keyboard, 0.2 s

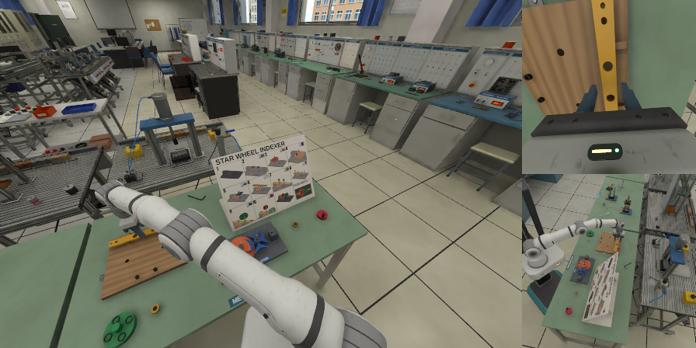R -498 650 403, 0 100 1, -42 -1 91, 44. Base. Camera 715, 0 65 76, 100 0 0

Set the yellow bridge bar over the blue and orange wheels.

> a1 f12
